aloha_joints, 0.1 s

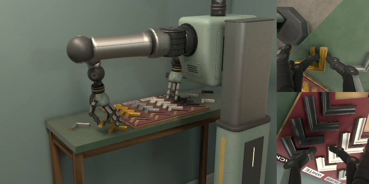R joints 92 36 -107 106 -68 -3 25, 503 -140 58, 4 10 -99, -70 71 4, 29, tips 0 -24 145, 23 102 129, 0 23 146, -23 100 132. L joints 93 82 -109 122 -73 -5 -9, 373 392 59, 0 -8 -100, 74 67 -5, 12, tips 0 16 144, 23 -82 143, 0 -14 146, -23 -82 143. Torso joints 733. Base. Camera -981 1088 636, 80 -53 -28, -56 -83 -1
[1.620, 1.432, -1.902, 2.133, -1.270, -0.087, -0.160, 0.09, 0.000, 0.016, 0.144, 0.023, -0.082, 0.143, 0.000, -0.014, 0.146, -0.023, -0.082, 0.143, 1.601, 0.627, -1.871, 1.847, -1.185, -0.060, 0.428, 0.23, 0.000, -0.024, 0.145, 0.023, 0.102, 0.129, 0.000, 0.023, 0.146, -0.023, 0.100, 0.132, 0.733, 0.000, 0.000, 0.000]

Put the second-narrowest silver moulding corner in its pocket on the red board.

[1.594, 1.321, -1.881, 2.167, -1.264, -0.097, -0.009, 0.00, 0.000, -0.003, 0.135, 0.023, -0.078, 0.145, 0.000, 0.016, 0.130, -0.023, -0.078, 0.145, 1.612, 0.732, -1.885, 1.803, -1.186, -0.024, 0.283, 0.23, 0.000, -0.024, 0.145, 0.023, 0.102, 0.130, 0.000, 0.023, 0.146, -0.023, 0.104, 0.128, 0.733, 0.000, 0.000, 0.000]
